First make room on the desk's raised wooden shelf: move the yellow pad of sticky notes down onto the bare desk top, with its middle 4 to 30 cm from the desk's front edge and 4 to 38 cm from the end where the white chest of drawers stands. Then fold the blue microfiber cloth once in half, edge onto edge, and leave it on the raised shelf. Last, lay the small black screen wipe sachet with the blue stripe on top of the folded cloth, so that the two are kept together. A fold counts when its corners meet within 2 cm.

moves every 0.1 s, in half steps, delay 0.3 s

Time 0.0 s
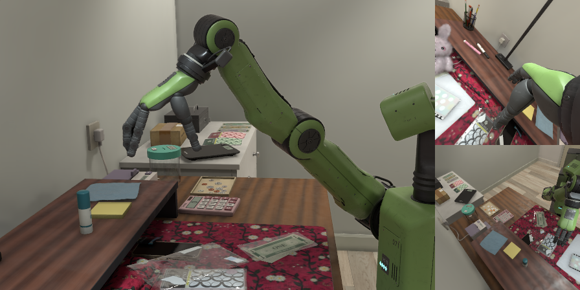C513 R477551465500600500402500481096t515488623i521606624m504606625r487607622e543554501

hold
Rm500498500
Ri498500500m500481499r500489501
Ri496500500m500456485r500458494
Ri495500500m502445462r502437467
Rm502459456r503449447
Ri498500500m502482469r502478457
R500500500r501496479
Rm500499494r500499493
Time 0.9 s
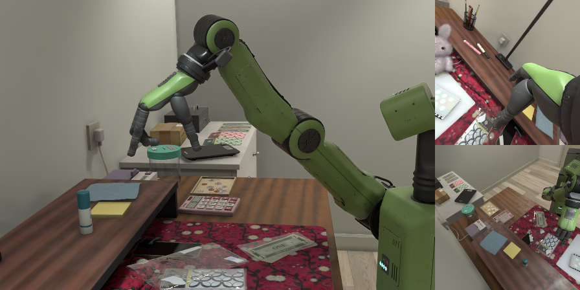C513 R477551465500600500402500481073t515488623i516605624m505548591r489543591e543554501

Rm500500495r500500495
R495502506
R487506518498498499500
R473514538496496499500
R461524556493498502500
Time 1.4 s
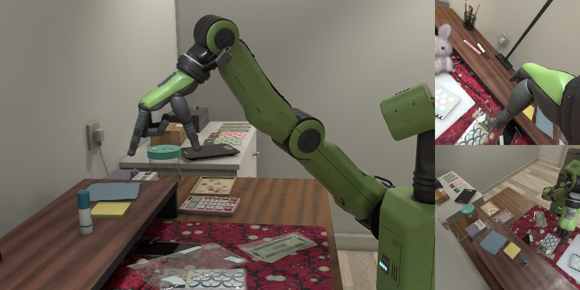C513 R477551466500600500402500481072t515488623i515605624m506543574r490540566e543553502

R452530572495500503500
R447532581497500503500
R443534586498502506500
R442534587498504509500
R441534586499504510500
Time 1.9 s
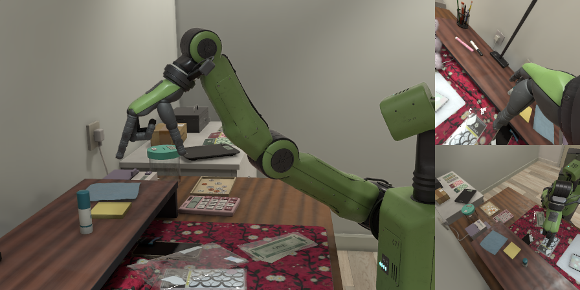C513 R466557481499600496402498480072t515488623i515605624m506543574r490540566e528568509

R443532583502506510500
R448528577502506507500
R454526571503504505500
R461524561503504505500
R466522553503504505500
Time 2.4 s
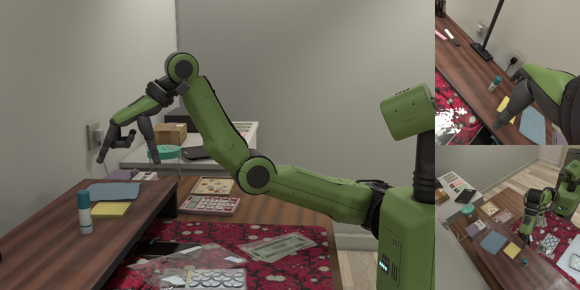C513 R452565502491599496402490484072t515488623i515605624m506543574r490540566e520579518

R472516542
R479512532503502503500
R486508522
hold
hold
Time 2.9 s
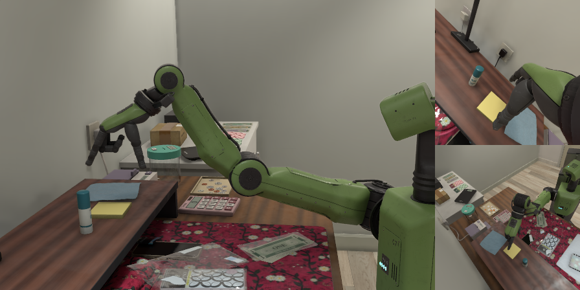C513 R442571517487599499402487487072t515488623i515605624m506543574r490540566e517582528

hold
hold
hold
hold
hold
Re491510498
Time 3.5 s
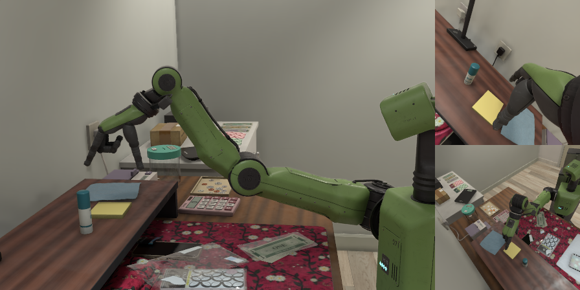C513 R442572518487599499402487487072t515488623i515605624m506543574r490540566e517583528

Re488512498
Re488512498
Re488512498
Re488512498
Re488512498
Re488512498
Re488512498
Re488512498
Re488512498
Re488512498
Re488512498
Re488512498
R498502499e491510498
Re488512498
R500500500500500500500e493508499
R500500500500500500500
R500498500
R501500498
R503498487497500500500
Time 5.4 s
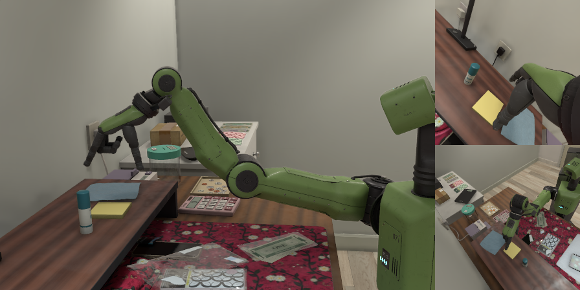C513 R441572518486599500402486487072t515488623i515605624m506543574r490540566e516584528

R505496473
R506496458494500500500
R506498453493500499500
R507498454493500499500
R506498458494500498500
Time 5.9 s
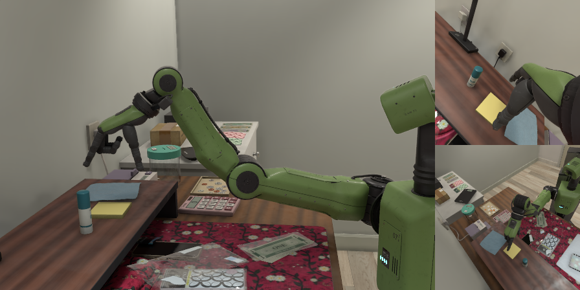C513 R442571512486599497402486488072t515488623i515605624m506543574r490540566e516584526

R506498465494500498500
R503498471
R501500483497500500500
hold
R501500498
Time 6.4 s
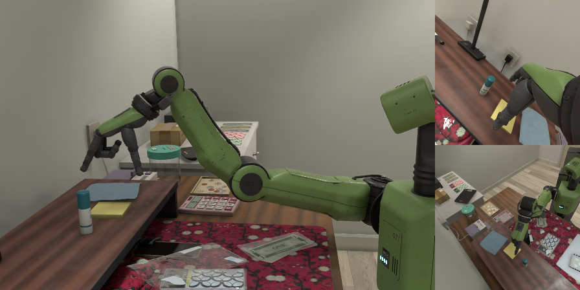C513 R444571502487599492402486488072t515488623i515605624m506543574r490540566e517584521

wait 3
R500502500
Re497504500
hold
Re496502499
hold
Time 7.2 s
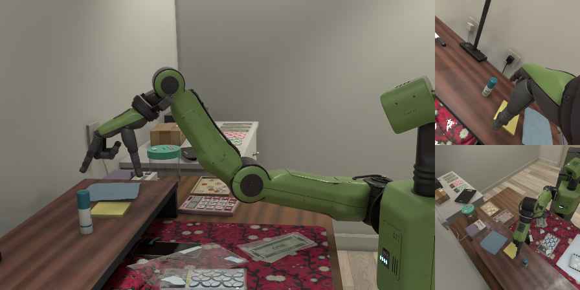C513 R444571501487599492402486489072t515488623i515605624m506543574r490540566e517584520

Re496502499
Re496504499
Re496504499
Re496504499
Re496504499
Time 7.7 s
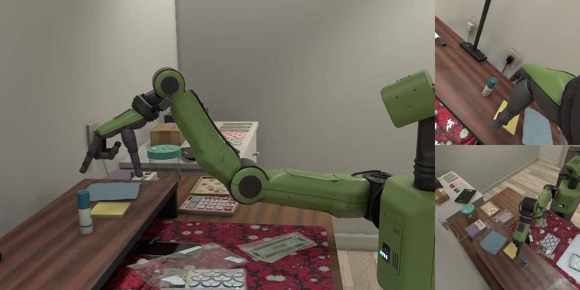C513 R444571501487599492402486489072t515488623i515605624m506543574r490540566e516585520

Re496504499
Re496502499
Re496502499
Re496502499
Re497502500
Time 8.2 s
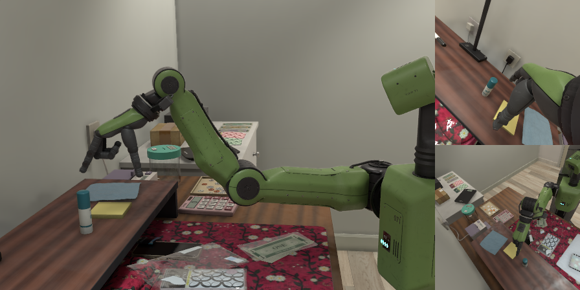C513 R444571501487599492402486489072t515488623i515605624m506543574r490540566e515586520

Re497502500
Re498500499
Re498500499
Re498500499
Re498500499
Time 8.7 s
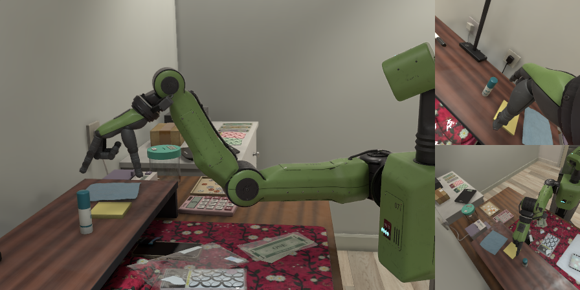C513 R444571501487599492402486489072t515488623i515605624m506543574r490540566e514586520

Re498498499
hold
hold
hold
R500500500
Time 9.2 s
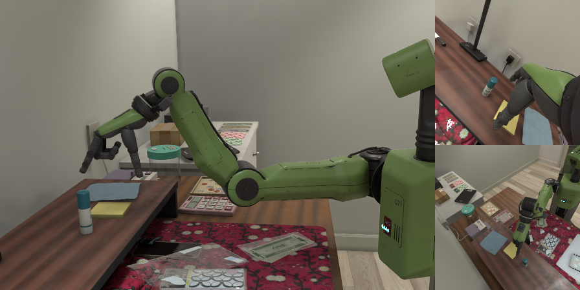C513 R444571501487599492402486489072t515488623i515605624m506543574r490540566e514586520

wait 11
R500494500e500494500
R500484500e500486500
R500476500e500476500
R500468500e500470500
R500462500e500462500
R500454500e500454500
R500448500e500448500
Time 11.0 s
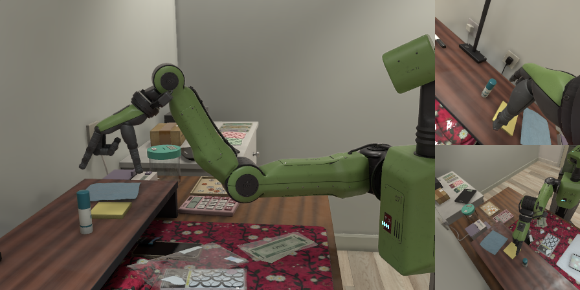C513 R444567501487599492402486489072t515488623i515605624m506543574r490540566e514581520

R501446498e500448500
R501452498e500452500
R500458500e500458500
R500462500e500462500
R500464500e500464500
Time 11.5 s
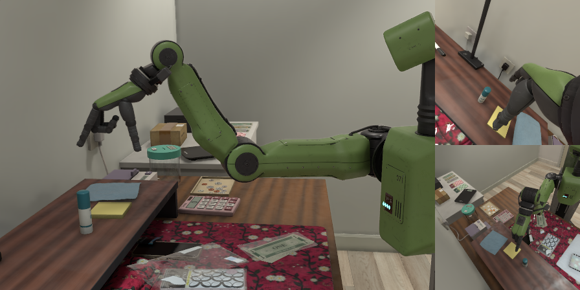C513 R444554501487599492402486489072t515488623i515605624m506543574r490540566e515568520

R500468500e497468500
R500462500e500464500
R500458500e500458500
R500454500e500454500
R500458500e500458500
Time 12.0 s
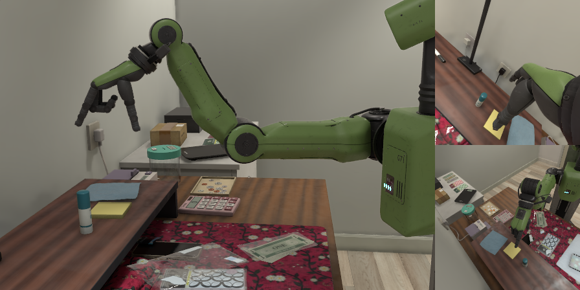C513 R444545501487599492402486489072t515488623i515605624m506543574r490540566e514560520

R500460500e500462500
R500462500e500462500
R500462500e500462500
R500462500e500464500
R500460500e500460500
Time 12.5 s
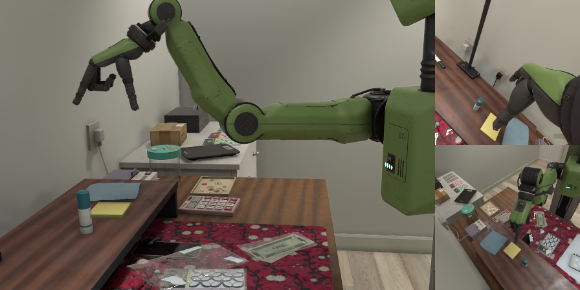C513 R444532501487599492402486489072t515488623i515605624m506543574r490540566e514546520

R500460500e500462500
R500462500e500464500
R500462500e500462500
R500462500e500462500
R501464498e498464499
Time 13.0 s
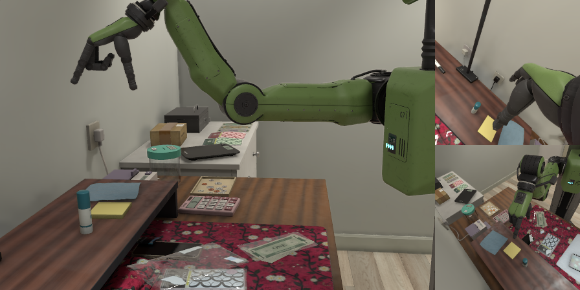C513 R444522501487599492402486489072t515488623i515605624m506543574r490540566e515536520

R501464498e500464500
R500464500e500464500
R500462500e500464500
R500464500e500464500
R500464500e500466500
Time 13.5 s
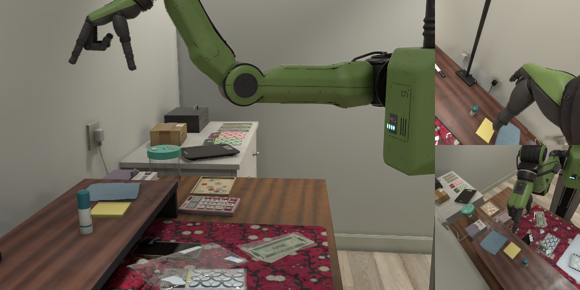C513 R444513501487599492402486489072t515488623i515605624m506543574r490540566e515528520

R500464500e500464500
R500466500e500468500
R500474500e497476500
R500482500e497484500
hold
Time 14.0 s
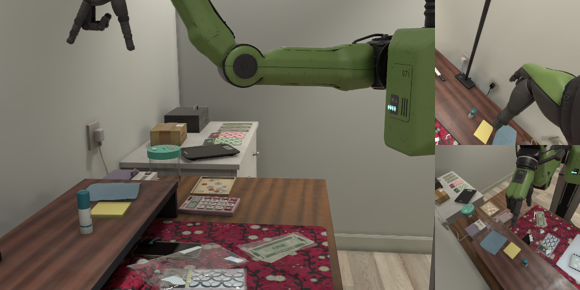C513 R444503501487599492402486489072t515488623i515605624m506543574r490540566e514518520

hold
R500498500
hold
hold
R500502500
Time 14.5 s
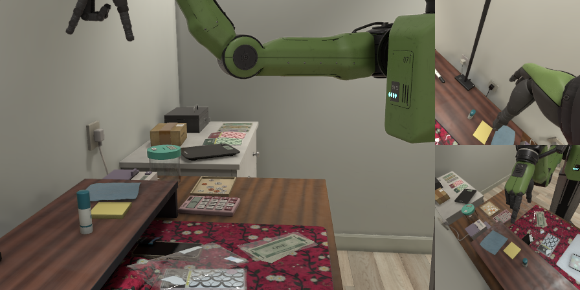C513 R444499501487599492402486489072t515488623i515605624m506543574r490540566e514514520

R499522504498502499500
R495548509500504497500
R491572514500504494500
R490588518500506494500
R490600521500508494500
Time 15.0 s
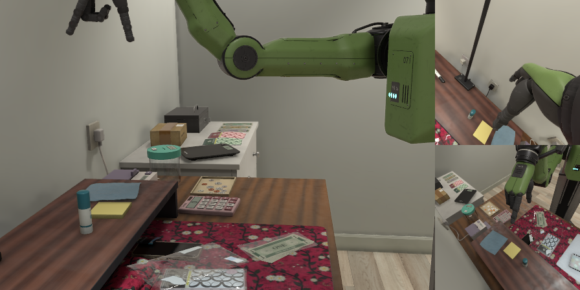C513 R444502502488599491401487490072t515488623i515605624m506543574r490540566e514518520

R491606524500508494500
R491608524500508494500
R489608522500508494500
R489608522500508494500
R489608522500508494500
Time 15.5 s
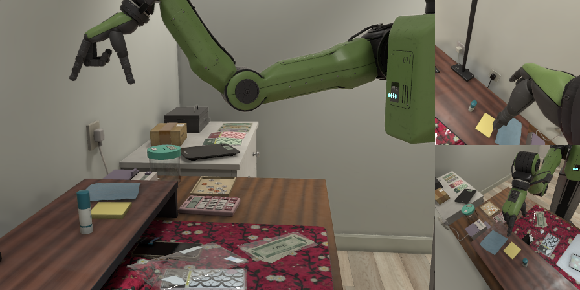C513 R441528507492599492400492496072t515488623i515605624m506543574r490540566e517538524

R491608524502508494500
R491608524502506494500
R490606521501506496500
R491604516500506497500
R495596512
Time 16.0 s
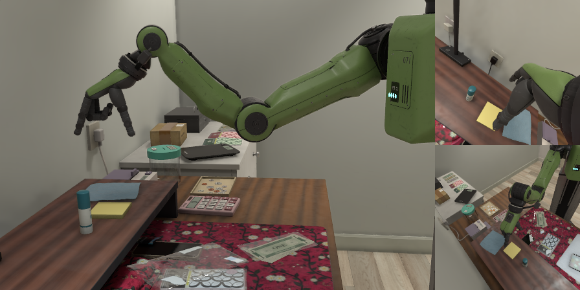C513 R439558513497600492400497503072t515488623i515606624m506543574r490540566e523554529

R498586506501502498500
R499572504
R499560502
R500548500
R501538498
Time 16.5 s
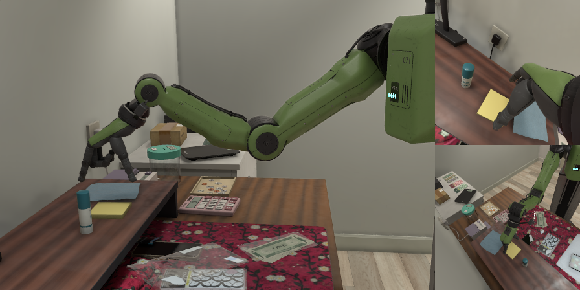C513 R437582517499600493400500507072t515488623i515606624m506543574r490540566e528563531

R501520498
R500506500500500500500
hold
hold
R500500500
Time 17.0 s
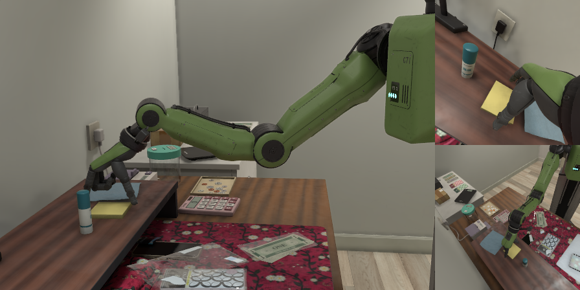C513 R437594517500600493400500507072t515488623i515606624m506543574r490540566e531567532

R500504500
R500508500
R501512498
R501512498
R500512500
R500510500
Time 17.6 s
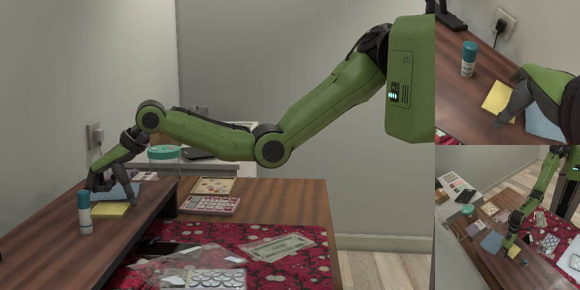C513 R437595517500600493400500507072t515488623i515606624m506543574r490540566e531567532

R500510500
R500510500
R500512500
R500512500
R500500500
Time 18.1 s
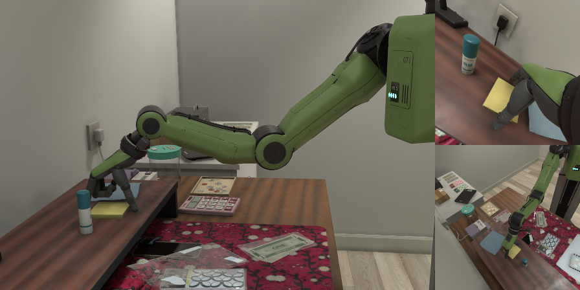C513 R437598517500600493400500507072t515488623i515606624m506543574r490540566e532568532

hold
hold
hold
Rt500501500
hold
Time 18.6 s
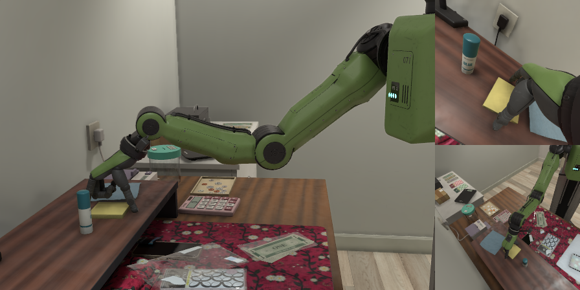C513 R437598517500600493400500507072t515487623i515606624m506543574r490540566e532568532

Rt500502501i500499501
Rt500510502i500490502
Rt500518502i500489502
Ri500488501
Rt500512500i500493499
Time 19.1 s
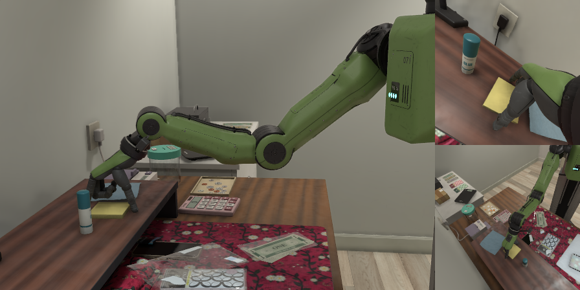C513 R437598517500600493400500507071t515488623i515605624m506543574r490540566e532568532

R500506500t500501500i500498499
Rt500505501i500501501r500500499
Rt501511501i500496502m500500497r500500497
Rt501515501i500490502
Rm500500497r500500497
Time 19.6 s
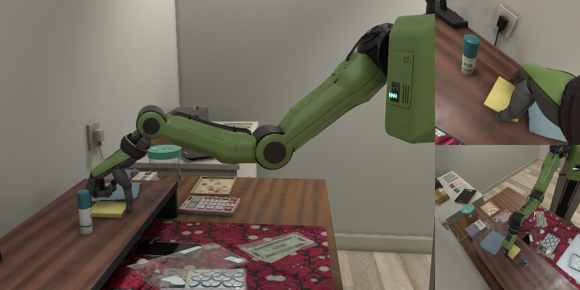C513 R437598517500600493400500507054t515500624i515595626m506543574r490540566e532568532

Rt500516500i500489501m500500497r500500497
Rm500500497
Rm500500497r500500497
Rt501515500i501488501m500500497r500501497
R500502500
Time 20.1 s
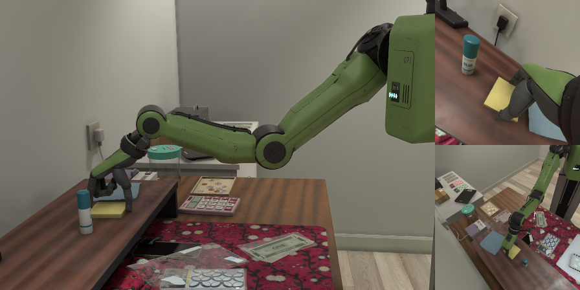C513 R437598517500600493400500507051t515503625i515594627m506543569r490540561e532568532

R500488500t501515500m501500497r500501498e503486500
R500470500e503468500
R498450499m500501498r500501498e500456500
R500448500e498456499
R500450500e498458499
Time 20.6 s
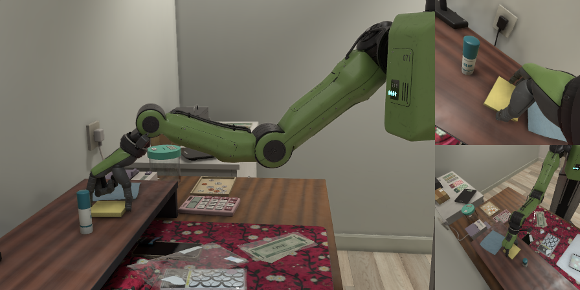C513 R437596517500600493400501507051t515503625i516595626m506544565r490541558e532567532

R500458500m500501499r500501499e500460500
R500460500e500460500
R500462500e500460500
R500462500e500460500
R500462500e500460500
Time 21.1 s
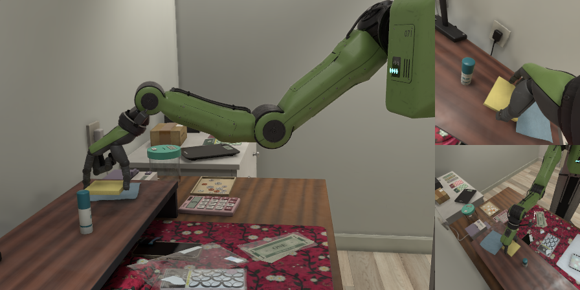C513 R437582517500600493400500507051t515503625i516595626m506545563r490543556e532553532

R500468500e503462500
R500482500e503472500
hold
hold
hold
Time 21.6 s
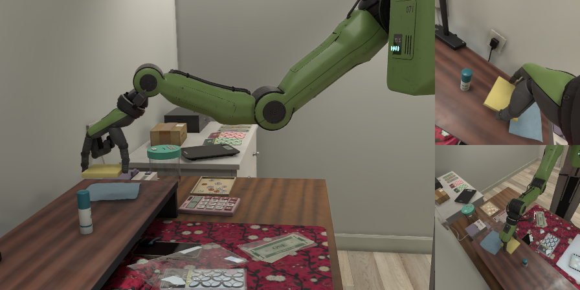C513 R437573517500600493400500507051t515503625i516595626m506545563r490543555e532543532

hold
R504498501
R519502511500504500500
R538510527498510499500
R557518541498516499500
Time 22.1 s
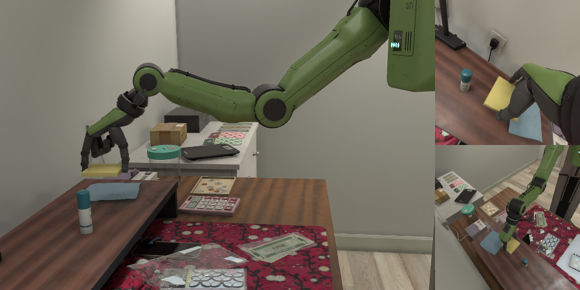C513 R437574517500600493400500507051t515503625i516595626m506545563r490543555e532543532

R570520551498520499500
R579524556498522499500
R584526558500522500500
R587528561501520498500
R587528561503520500500
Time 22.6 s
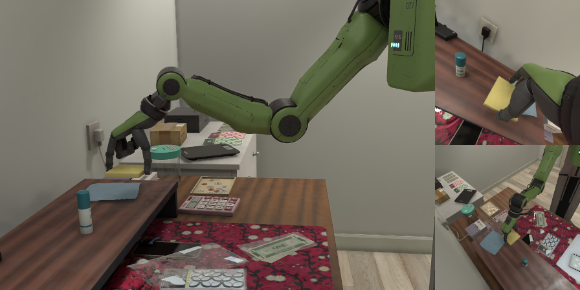C513 R451577526499600491402501520051t515503625i516595626m506545563r490543555e541553538

R587528561504518501500
R587530561504516501500
R587532561504516501500
R587534558506514502500
R586534557506512502500
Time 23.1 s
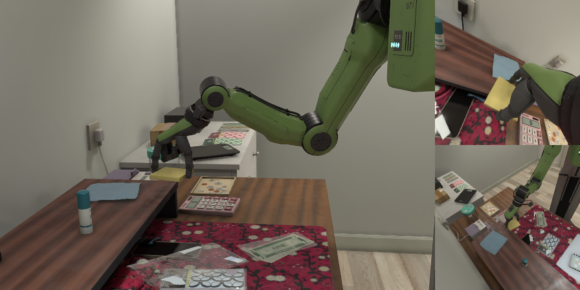C513 R474585543497600494407499537051t515503625i516595626m506545563r490543555e563565553

R584538558506510502500
R583540560506506502500
R584542558506502502500
R584544558
R583542557503498500500
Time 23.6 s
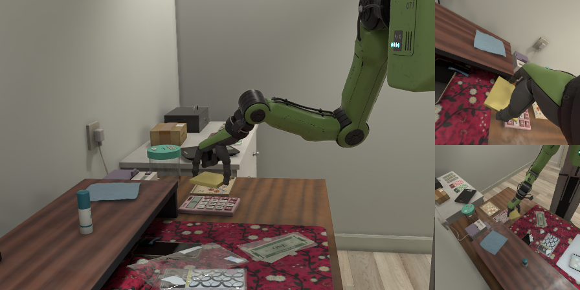C513 R498595559493600499412495547051t515503625i516595626m506545563r490543555e588565573

R581540556498494499500
R577540552495492496500
R568542547494492495500
R556544539492494494500
R541546529495496493500
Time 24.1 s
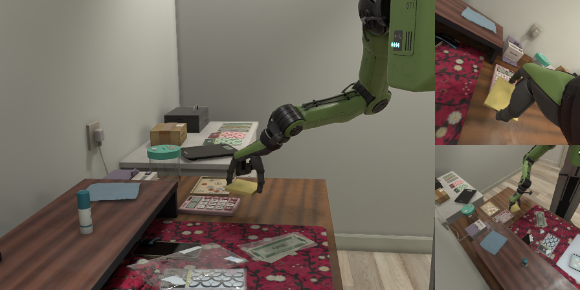C513 R522607576493600500411494544051t515503625i516595626m506545563r490543555e611543601

R529546522497496495500
R518540513498498496500
R510532506
R506518502
R502506501
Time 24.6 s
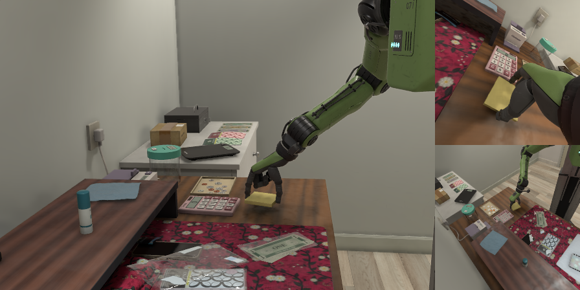C513 R532618583497600496409499541051t515504625i516595626m506545563r490543555e615535606

R500500500500500500500
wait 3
R500502500
R500506500
R500510500
R498512499
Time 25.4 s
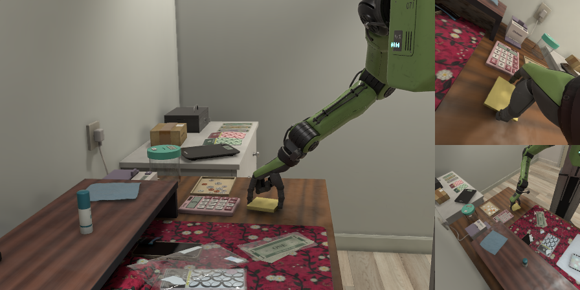C513 R533621584498600495409500541051t515504625i516595626m506545563r490543555e617538603

R498512499
R500500500
R500500503t503514500i500486502
hold
hold
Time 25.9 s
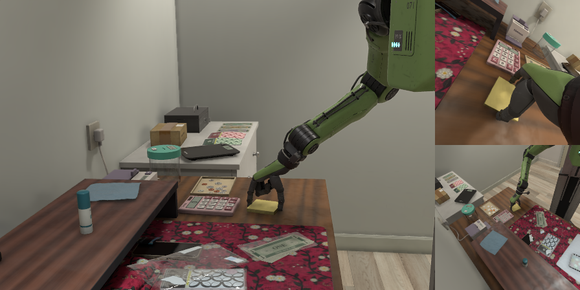C513 R533623583498600495409500541051t514504624i515595626m506545563r490543555e617540602

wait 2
Rt500512500i500488501
Rt500505500i500495501
Rt500499500i500501500
Rt500498500i500502500
Rt500497500i500503499
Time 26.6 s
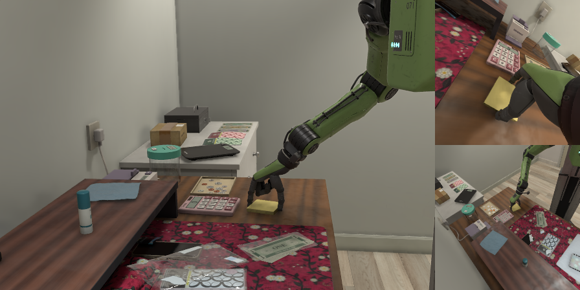C513 R533623584498600495409500541051t516504625i515595626m506545563r490543555e617540602

Rt500497500i500503499
Rt500488499i500507498m500499504r500499504
Ri501507498m500500506r500499505
Rm500500506r500499505
Rm500500506r500499506
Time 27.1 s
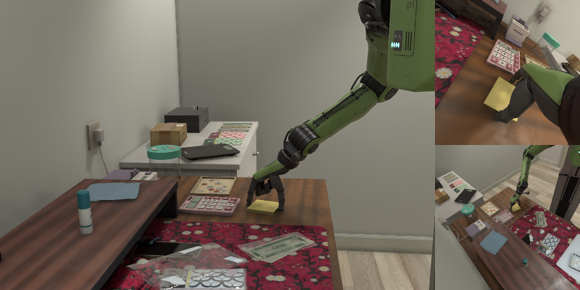C513 R533623584498600495409500541058t516499624i515599625m506545563r490543555e617540602

Rm500499505r500499505
Rm500499504r500499504
hold
hold
hold
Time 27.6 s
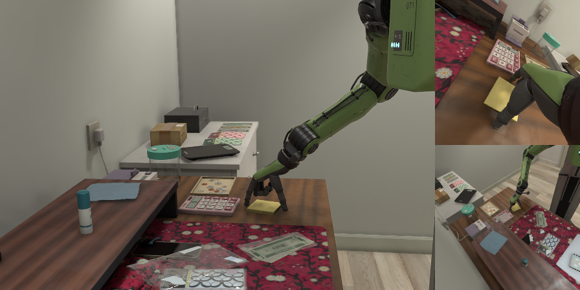C513 R533623584498600495409500541071t516489623i516605624m506544573r490541564e617540602

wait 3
R500468500t499505501i499487502
R494436498502502501500t499511501i499482502
R472424484509502502500t500514501
R448428472516504506500t500512500i500489500
R424438462519506505500t500511500i500490500
R411448456517506501500t500511500i500490500
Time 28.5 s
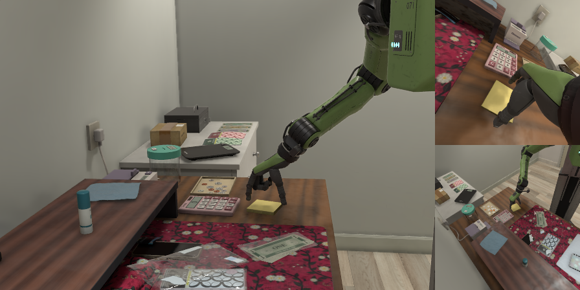C513 R533616584498600496409500541060t515494624i515594626m506544574r490540566e614533607

R405452454513504498500t500511500i500489500
R403452457510500495500t500510500i500495500
R403454460506496492500t500504500
R401456459502494491500t500508499i501487498m500500499r500500499
R401462456501490490500t500501500i500498500m500500501r500500501
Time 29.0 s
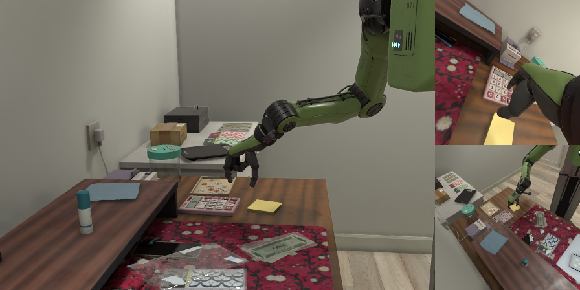C513 R513600574496599510411492545032t515513625i515577626m506544574r490540566e603552593

R400468455498486490500t501507499i501493499m499500500r500500501
R398478453498482490500t500501500i500505500m500500501
R399486452496480492500
R402494452496478492500
R407498453497478495500
